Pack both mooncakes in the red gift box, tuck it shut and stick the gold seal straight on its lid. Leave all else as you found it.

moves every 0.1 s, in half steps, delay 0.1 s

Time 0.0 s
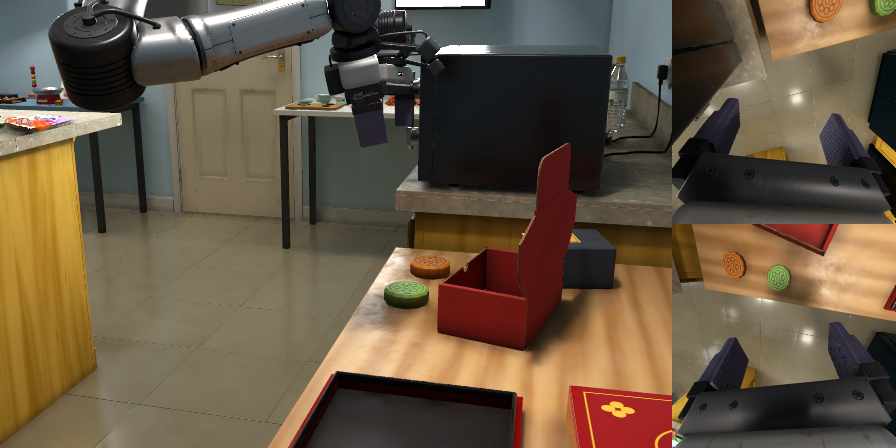C515 R515538521520596520503520402094e430510484 L529550618502599483438488423094e535511707

hold
R500504500 L500504500
R500516500e500516500 L500516500e500516500
R500534500e500534500 L500534500e500534500
R498548501e500546500 L498548501e500546500
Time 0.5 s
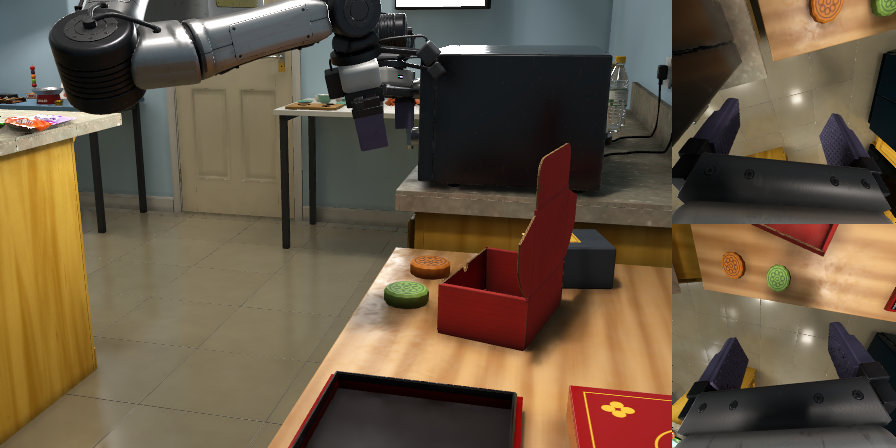C515 R515541520521596520503520402094e430511484 L529553618502599483438488423094e535513707

R500554500e498548501 L500554500e498548501
R500552500e498546501 L500552500e498548501
R500546500e500546500 L500546500e498546501
R500542500e500544500 L500542500e500544500
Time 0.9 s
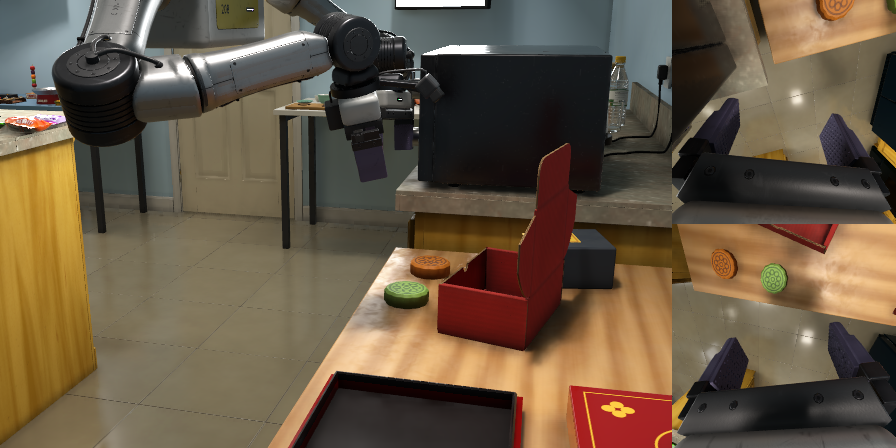C515 R515552521520596520503520402094e429521485 L529564618502599483438488423094e535523707

R500542500e500544500 L500542500e500542500
R504500498e500498500 L504498498
R500506500e501504502 L500506500
hold
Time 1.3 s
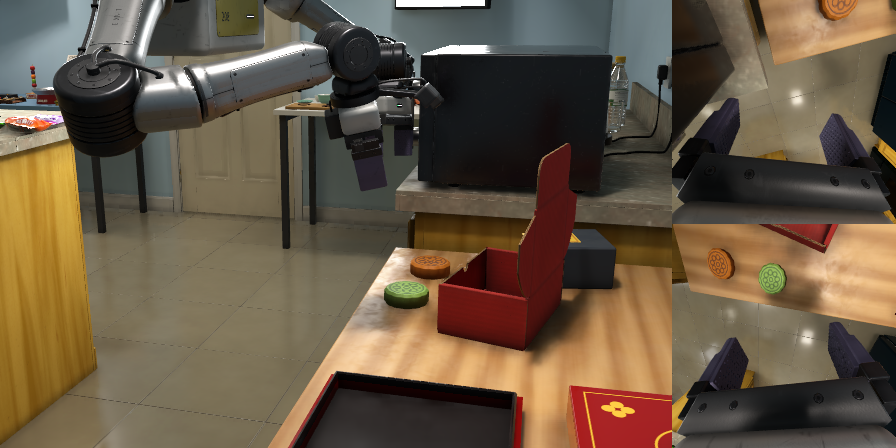C515 R515554521520596520502520402094e429524485 L529566618502599483438488423094e535526707

hold
hold
R520522535499490487500 L483494501
R538546568500480476497 L461488502
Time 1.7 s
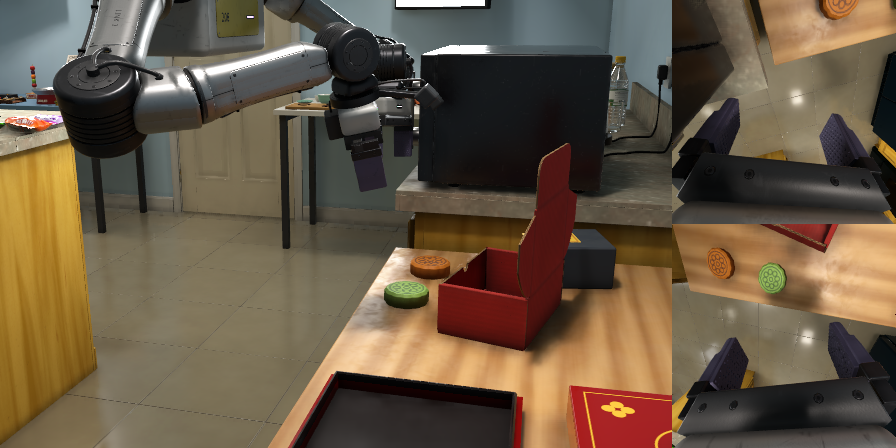C515 R515554521521596520503520402094e429525485 L529566618502599483438488422094e534526707

R547558588500476471500 L441484510
R546556587499476470500 L432484509499500498500
R548554586500476467500 L429484495492498493500
R545554585501476469496 L430484481486496484500
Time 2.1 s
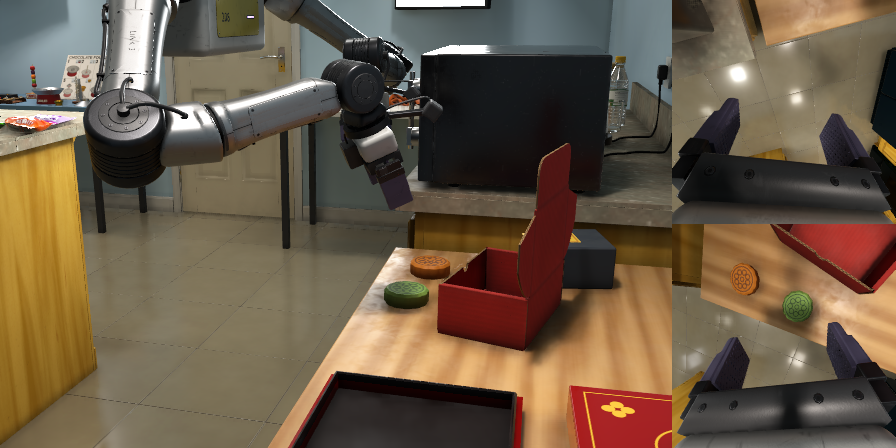C515 R525566539537590525524517404091e434536493 L517562619504598482438488422094e533528706

R544554586499476470500 L427486465483496477500
R544554586499476470500 L434486456483498477500
R544552586499476470500 L456492467489500485500
R544550581500478471500 L485496487
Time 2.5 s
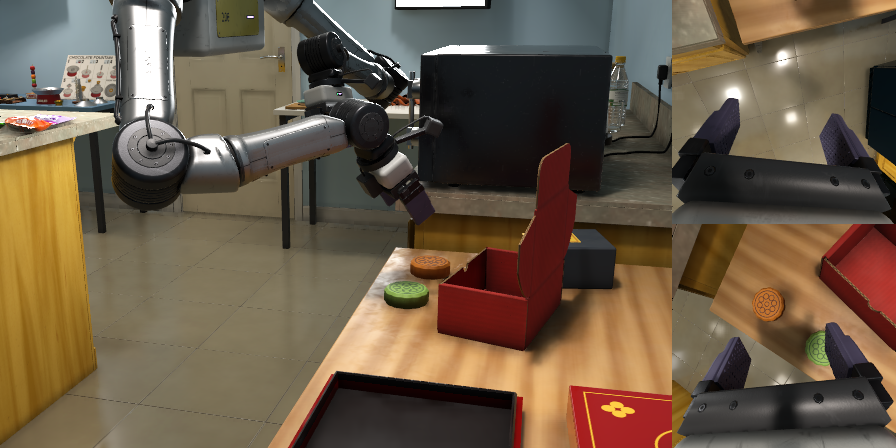C515 R534577557550580532543509410087e438547504 L502559612518594471438488423094e531536697

R540544572499480474500
R530534557500484480500
R514520531501492488500 L499502498498500501500
R504506509500498496500
